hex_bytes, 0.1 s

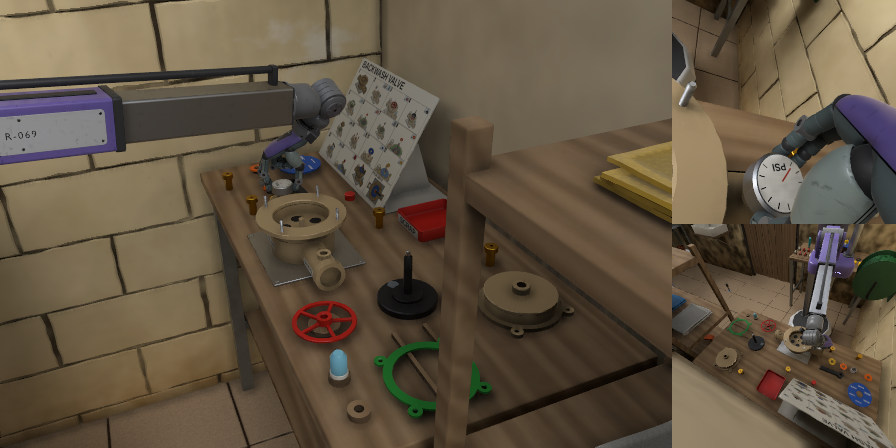R -148 596 1255, 0 100 0, -98 0 18, 44, tips 15 17 122, 24 77 123, 6 75 123, -8 31 78, -18 32 70. Base. Camera 694, -2 49 87, 100 4 0

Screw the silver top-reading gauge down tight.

7FF8008057FF803839B3780783E7E67FA7DB7F97FA7D87F38008008008097FE7F1800800800
